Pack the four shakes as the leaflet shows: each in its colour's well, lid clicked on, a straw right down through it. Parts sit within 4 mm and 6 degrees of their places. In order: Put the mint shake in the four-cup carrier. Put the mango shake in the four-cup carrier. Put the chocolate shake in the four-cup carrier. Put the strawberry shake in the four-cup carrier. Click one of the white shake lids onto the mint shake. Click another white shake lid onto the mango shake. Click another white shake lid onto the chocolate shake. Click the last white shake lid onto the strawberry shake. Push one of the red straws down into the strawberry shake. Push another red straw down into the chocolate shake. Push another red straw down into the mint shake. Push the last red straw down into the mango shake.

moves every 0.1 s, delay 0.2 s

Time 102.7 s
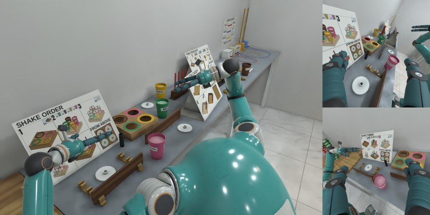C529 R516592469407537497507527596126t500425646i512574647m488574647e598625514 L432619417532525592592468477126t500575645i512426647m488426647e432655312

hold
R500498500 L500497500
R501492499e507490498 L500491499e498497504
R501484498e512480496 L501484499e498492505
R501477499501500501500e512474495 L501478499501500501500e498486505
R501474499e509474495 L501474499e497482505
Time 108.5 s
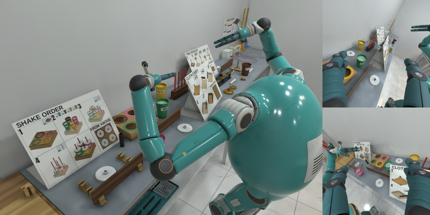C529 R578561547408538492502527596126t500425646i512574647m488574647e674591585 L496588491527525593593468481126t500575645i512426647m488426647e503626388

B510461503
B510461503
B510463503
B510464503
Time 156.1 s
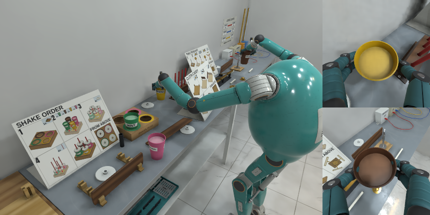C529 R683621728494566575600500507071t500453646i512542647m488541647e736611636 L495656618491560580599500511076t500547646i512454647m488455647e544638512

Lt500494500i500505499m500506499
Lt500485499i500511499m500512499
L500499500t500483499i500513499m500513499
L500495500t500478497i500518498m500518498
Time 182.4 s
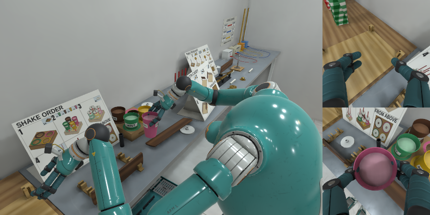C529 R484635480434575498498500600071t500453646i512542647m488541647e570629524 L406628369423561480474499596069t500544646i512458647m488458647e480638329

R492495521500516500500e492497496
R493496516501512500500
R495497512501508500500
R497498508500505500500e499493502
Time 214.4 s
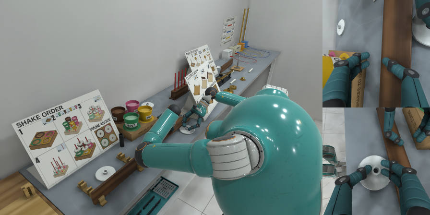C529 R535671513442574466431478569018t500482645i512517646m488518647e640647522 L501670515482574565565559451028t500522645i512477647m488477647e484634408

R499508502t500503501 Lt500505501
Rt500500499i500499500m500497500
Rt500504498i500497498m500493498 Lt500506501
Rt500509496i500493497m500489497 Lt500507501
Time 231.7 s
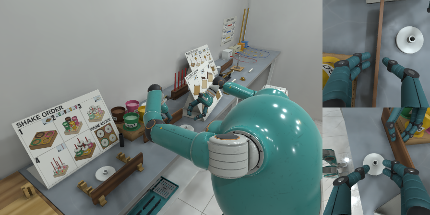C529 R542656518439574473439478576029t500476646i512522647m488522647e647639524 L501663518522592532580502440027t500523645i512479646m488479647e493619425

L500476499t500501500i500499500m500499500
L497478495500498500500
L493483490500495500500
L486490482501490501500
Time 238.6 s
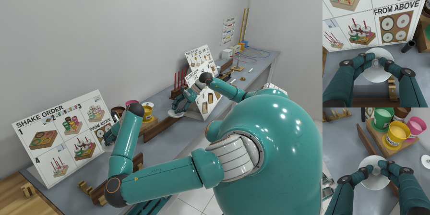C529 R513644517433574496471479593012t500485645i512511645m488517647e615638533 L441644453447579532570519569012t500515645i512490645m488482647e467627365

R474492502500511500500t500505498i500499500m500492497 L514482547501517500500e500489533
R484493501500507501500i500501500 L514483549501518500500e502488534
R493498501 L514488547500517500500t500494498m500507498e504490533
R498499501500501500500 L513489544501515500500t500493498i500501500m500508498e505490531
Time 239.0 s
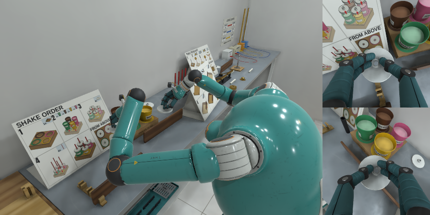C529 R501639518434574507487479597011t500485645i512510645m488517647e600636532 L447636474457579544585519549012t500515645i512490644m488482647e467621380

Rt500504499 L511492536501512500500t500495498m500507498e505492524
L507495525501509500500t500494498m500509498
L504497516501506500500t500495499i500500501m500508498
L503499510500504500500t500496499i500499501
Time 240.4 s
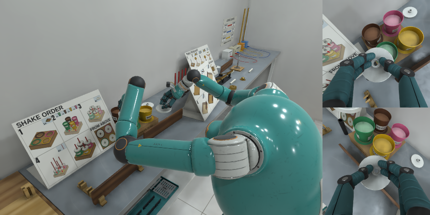C529 R500639518434574508488479597012t500485645i512512645m488517647e599636532 L453631493469578553594519528011t500515645i512490645m488482647e470617395

L506510523500502501500
L506512524500502501500
L504512520500501501500
L503512513
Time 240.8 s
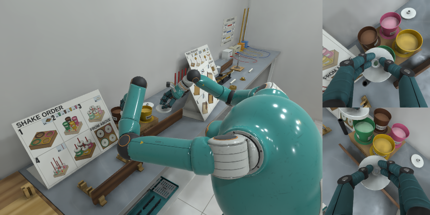C529 R500639518434575508488479597012t500485645i512512645m488517647e599636532 L454635501469578554595520526011t500515645i512490645m488482647e473617402

R500500499 L501511506
L501512502
L500513501
L500513500
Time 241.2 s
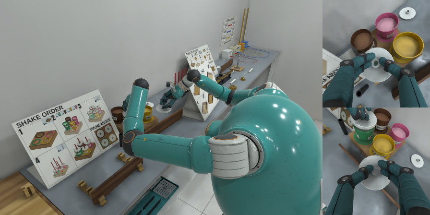C529 R500639518434574508488479597012t500485645i512512645m488517647e599636532 L455640506469578554594520526011t500515645i512490645m488482647e475619404

L500513500
L500512500
L501515500t500495498m500508498
L500518500t500494497i500501499m500509497
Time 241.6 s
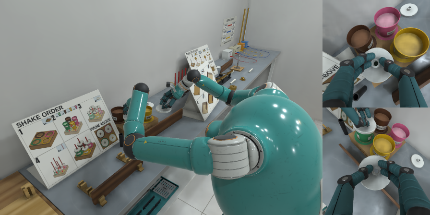C529 R500639518434574508488479597012t500485645i512512645m488517647e599636532 L455644506468578554594521526011t500514645i512490645m488482647e476621404

L499521500t500494497i500502499m500511497
L499520500t500493497i500503499m500513497
L499519500t500492497i500503499m500514497
L498513500t500491497i500504499m500516497e499500500
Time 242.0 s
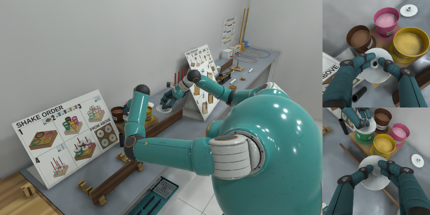C529 R501639518434574508488479597012t500485645i512512645m488517647e599636532 L456645506467576555594522526010t500512644i512491644m488480646e476622403

L498506500t500494498i500502499m500512498
L498499500t500498499i500499500m500504499
L498494500t500501500i500497501m500499500
L499493500t500502500i500495501m500498500
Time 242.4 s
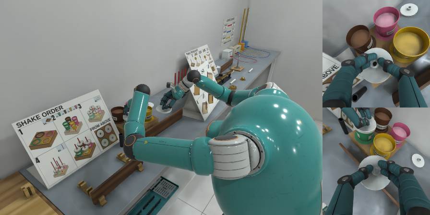C529 R500640518434575508488479597012t500485645i512512645m488517647e599636532 L456645506467578554594522526007t500512644i512494643m488480646e475621404

Lt500503500i500495501m500496500
Lt500507500i500490501m500495500
Lt500508501i500490501m500498500
Lt500507501i500491501m500501500
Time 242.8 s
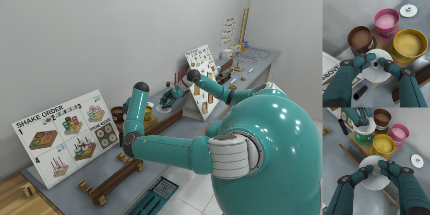C529 R500639518434574508488479597012t500485645i512512645m488517647e599636532 L456642506468578554594521526014t500515644i512489644m488477646e475620404

Li500494501
L500501500
L500502500i500498501
Lt500501501
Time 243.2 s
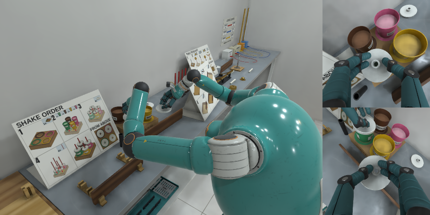C529 R500639518434574508488479597012t500485645i512512645m488517647e599636532 L456643506469578554594520526027t500522645i512479646m488477646e475620404

Rt500505498m500493498
hold
hold
R499498501500502500500 L501494498
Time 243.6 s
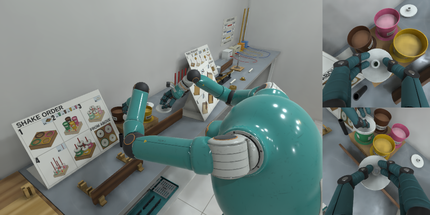C529 R500639518434574508488479597012t500485645i512512645m488517647e599636532 L455643506469578554594520526029t500523646i512478646m488477646e475620404

R496495502500505500500 L502486495
R491489503500508500500 L502474491
R487487504500511500500 L501467487
R483487506500514500500 L493459484500499500500
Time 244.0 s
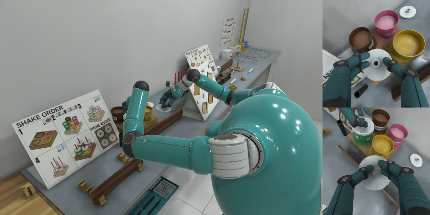C529 R499637519434574511493479598012t500485645i512512645m488517647e596634532 L456639505468578554594520526029t500523646i512478646m488477646e474618403

R482491506499514500500e472494494 L487455482500498501500e490475492
R484495506499511500500e478497494 L483453481501497501500e490472491
R489499504500507500500 L482454482
R493499503500504500500 L482455482501498500500
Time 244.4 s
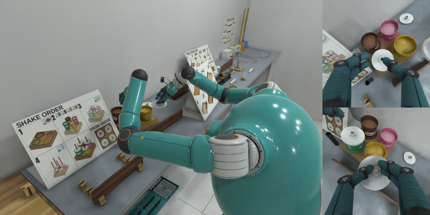C529 R492632521437575522511480597012t500485645i512512645m488517647e585631530 L453620498467577554594521528029t500523646i512478646m488477646e470608399

R495500502500503500500 L484460484501498501500
L487470488500498501500
R498500501500501500500 L492482493
L496491497
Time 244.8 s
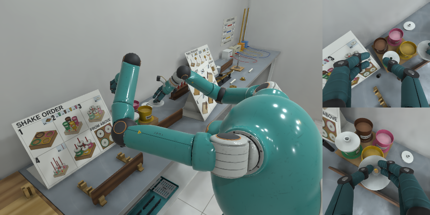C529 R489632523439575526518480596012t500485645i512512645m488517647e582630529 L446602490464576554593521531029t500523646i512478646m488477646e468598397

hold
hold
hold
hold
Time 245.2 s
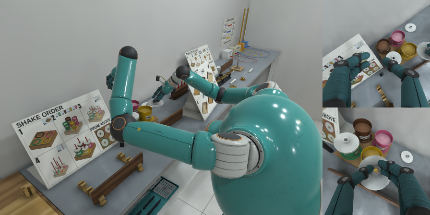C529 R489632523439575527518480596012t500485645i512512645m488517647e582630529 L444598489464576554592521531029t500523646i512478646m488477646e468597397

R495502501
R489504502
R480506502501500499500
R474508504501499499500
R472509504
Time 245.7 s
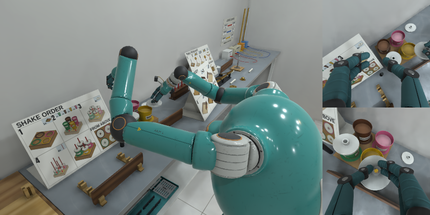C529 R484634524440575527518480596012t500485645i512512645m488517647e579630528 L444598489464576554592522531029t500523646i512478646m488477646e468597397

R475510504501499500500t500506498i500499500m500491497
R483510503t500507498i500498500m500490497
R491511501t500504498i500499500m500492497e496506494
R497512501
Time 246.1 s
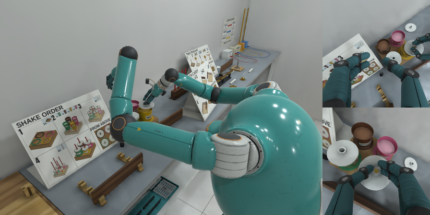C529 R473638525440575527516479596011t500486645i512511645m488517647e573629525 L444598489464576554592522531029t500523646i512478646m488477646e468597397

R499513500i500501500
R500513500t500504499
R500513500m500493498
R500513500
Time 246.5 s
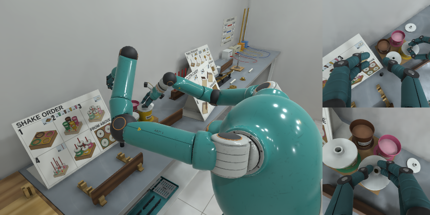C529 R473643525440575527516479596012t500485645i512511645m488517647e574632524 L444598489464576554592522531029t500523646i512478646m488477646e468597397

R500515500t500505499m500492498
R500519501t500506498i500498500
R500522501t500507497i500497499m500490497
R500522502499500497500t500508497i500497499m500488497
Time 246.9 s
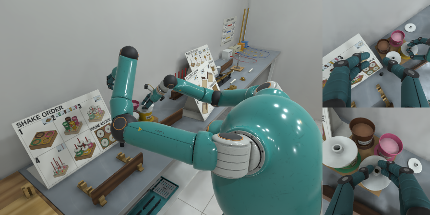C529 R473644525438573528517478596011t500487645i512511645m488518647e575633524 L445598489464576554592522531029t500523646i512478646m488477646e468597397

R500520502t500509497i500497499m500487497
R500514503t500509497i500497499m500485497
R500507503t500506498m500488498
R500500503t500502499i500501500m500496499
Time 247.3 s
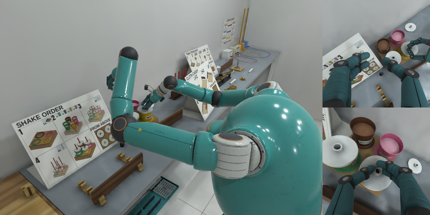C529 R472645524438573528516477596007t500489644i512507644m488520646e575633524 L444599489464577554593521531029t500523646i512478646m488477646e468597397

R500495503t500499500i500503501m500501500e497498500
R500494502t500497500i500504501m500502500
Rt500497500i500505501m500503500
Rt500496500i500505500m500505500
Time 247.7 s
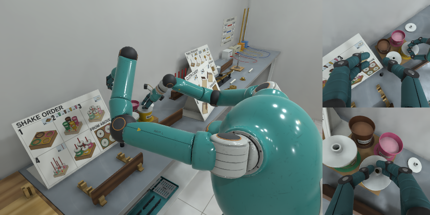C529 R472644525440575527516478596011t500487644i512509644m488521647e573632524 L444599489464576554593521531029t500523646i512478646m488477646e468597397

Rt500493501i500509501m500503500
Rt500493501i500509502m500499500
Ri500508502m500498500
Rt500497501
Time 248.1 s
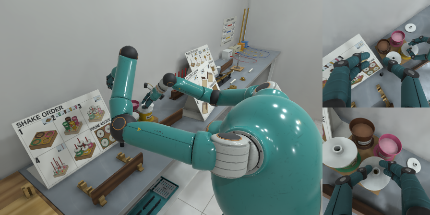C529 R473643525440575527516478596023t500480645i512517645m488524647e573632524 L444598489464576554592522531029t500523646i512478646m488477646e468597397

R500502500
hold
Rt500499500i500501500
hold
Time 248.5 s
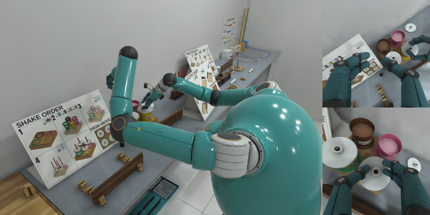C529 R473643525440575527516478596028t500477646i512522647m488522647e573632524 L444598489464576554592522531029t500523646i512478646m488477646e468597397

hold
R502494499
R505486497t500503500i500497500m500497500
R507475495t500504499i500497499m500497499
R508467494500498499500t500503500i500497500m500497500
R504456491501494495500t500504499i500497499m500497499e486472502
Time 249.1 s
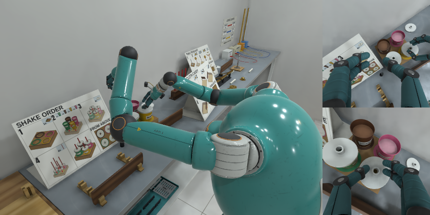C529 R474639524440575527516478596026t500478645i512521647m488521647e573629525 L444598489464576554592522531029t500523646i512478646m488477646e468597397

R500451490501490491500t500500501i500499500m500499500e478463499
R497448488501488490500e476455498
R496450488502487490500e481447499
R496449488502488491500e485440498
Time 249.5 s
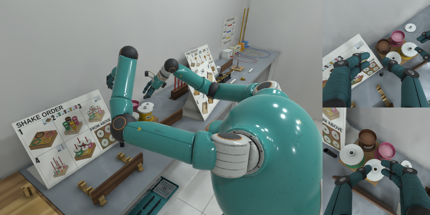C529 R475620520443580522504476597021t500480645i512519646m488519646e565614526 L444598489464576554592522531029t500523646i512478646m488477646e468597397

R497454490501489492500e491441496
R497467493501492493500e495455495
R498479496501495496500e496473495
R499492498
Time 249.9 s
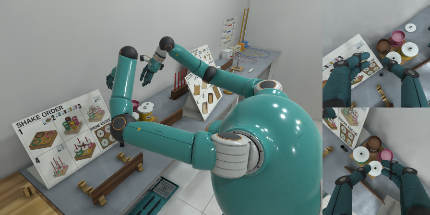C529 R474599515451586515484474595022t500480646i512519646m488519646e561590524 L444598489464576554592522531029t500523646i512478646m488477646e468597397

R500497499500499500500
hold
R500500500
hold
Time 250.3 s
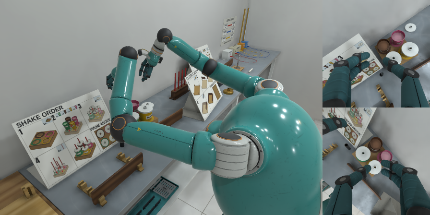C529 R474596514453587514480474594022t500480646i512519646m488519646e560588523 L444598489464576554592522531029t500523646i512478646m488477646e468597397

B500499499
B500496498
B500493497
B500491496
B500489495
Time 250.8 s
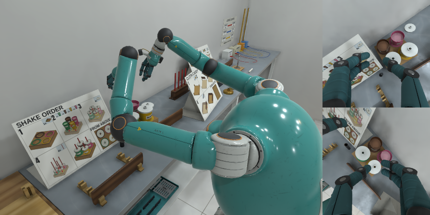C529 R475596516453587514480474594022t500480646i512519646m488519646e562588525 L445598491464576554593521531029t500523646i512478646m488477646e469597399

B499486494
B499483492
B499481491
B500478490
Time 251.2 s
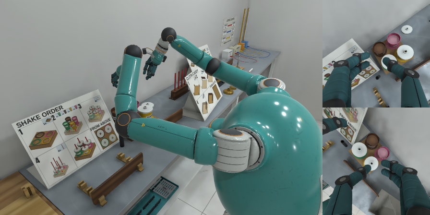C529 R481596522453587515482474595022t500480646i512519646m488519646e567588530 L450598498465576555593521529029t500523646i512478646m488477646e472597405

B500476489
B499475488
B499473487
B499470486
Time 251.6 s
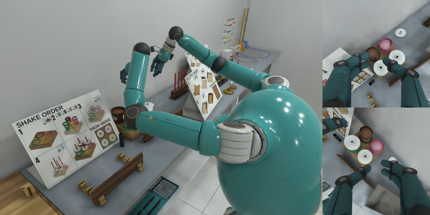C529 R491596534454587517485474595022t500480646i512519646m488519646e578588538 L460598511467576556594521526029t500523646i512478646m488477646e478597417

B499468485
B498467484
B498466483
B499464483
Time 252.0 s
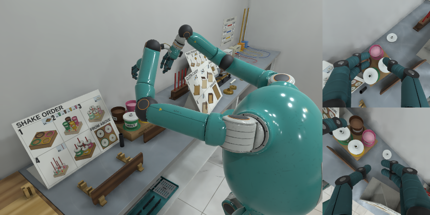C529 R505596549455587519490474596022t500480646i512519646m488519646e592588549 L473598527470576557595521522029t500523646i512478646m488477646e487597432

B499463483
B499462483
B498461482
B498461481
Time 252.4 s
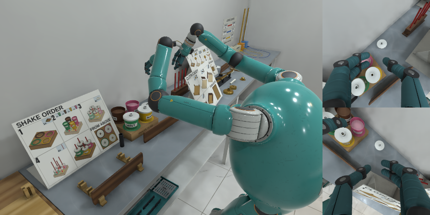C529 R522596565456587521495474596022t500480646i512519646m488519646e609588561 L489598545473576558596521517029t500523646i512478646m488477646e499597450

B498461481
B499460481
B499460481
B499459481
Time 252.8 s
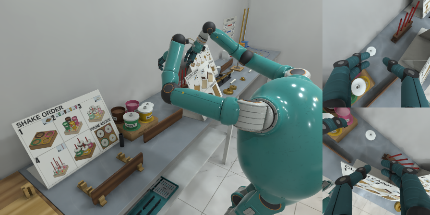C529 R542596582457587524500474597022t500480646i512519646m488519646e629588573 L508598563476576560597522511029t500523646i512478646m488477646e512597468

B498459481
B498460481
B498461481
B499462482
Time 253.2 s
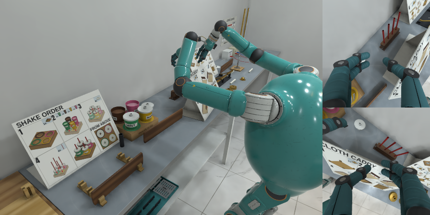C529 R563596598458587526506474596022t500480646i512519646m488519646e649588584 L528598581479576561597522506029t500523646i512478646m488477646e527597486

B499463483
B499464483
B498465483
B498466484
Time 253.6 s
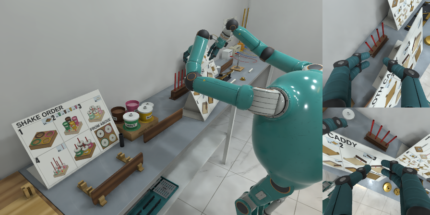C529 R583596612460587528511474596022t500480646i512519646m488519646e668588593 L547598597483576562598522501029t500523646i512478646m488477646e541597502

B499467485
B499469485
B499471486
B499473487
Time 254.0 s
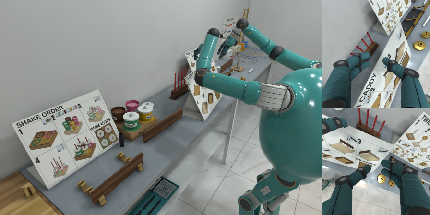C529 R602596623461587530515474595022t500480646i512519646m488519646e686588600 L565598610486576563598522496029t500523646i512478646m488477646e554597515

B500475489
B500478490
B499480490
B499482491
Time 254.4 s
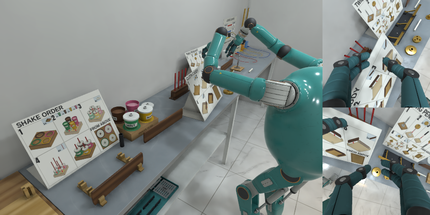C529 R616596631462587531519474595022t500480646i512519646m488519646e699588605 L579598619488576563597522493029t500523646i512478646m488477646e565597525

B499484493
B500487494
B500490495
B500492496
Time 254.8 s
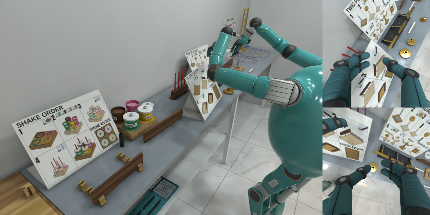C529 R626596635463587532521474594022t500480646i512519646m488519646e708588608 L588598624489576564597522490029t500523646i512478646m488477646e572597531

B500494497
hold
B502498499
B506496497
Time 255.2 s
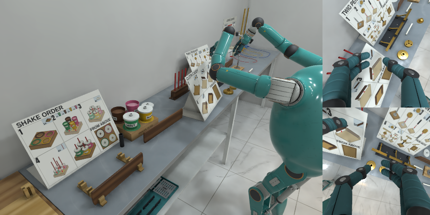C529 R629596637463587533522474594022t500480646i512519646m488519646e711588609 L592598627490576564597522489029t500523646i512478646m488477646e574597533

B513492493
B520487489
L501501503500500500500 B527483486
B533479483
